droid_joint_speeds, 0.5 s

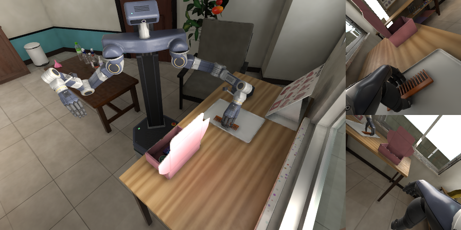R joints 93 58 -42 99 96 -105 -41, 351 -420 933, 13 11 -98, 76 63 17, 84, tips 15 -3 124, 21 96 126, 4 96 125, -12 98 122, -27 97 106. L joints 82 70 -75 73 99 -79 -62, 461 444 799, 0 0 -100, -67 74 0, 45, tips 15 -15 125, 21 -77 126, 4 -74 125, -13 -75 122, -28 -75 109. Torso joints 446. Base. Camera 1174 13 1621, -71 9 -70, 15 99 -2

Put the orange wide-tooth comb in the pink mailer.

[0.00, 0.00, 0.00, 0.00, 0.00, 0.00, 0.00, 0.13, 0.000, 0.000, 0.000, 0.000, 0.000, 0.000, 0.000, 0.000, 0.000, 0.000, 0.000, 0.000, 0.000, 0.000, 0.000, 0.00, 0.00, 0.00, 0.00, 0.00, 0.00, 0.00, 0.72, 0.000, -0.004, -0.001, 0.000, 0.007, -0.001, 0.000, 0.005, -0.001, 0.000, 0.008, 0.000, 0.000, 0.013, 0.000, 0.000, 0.000, 0.000, 0.000]
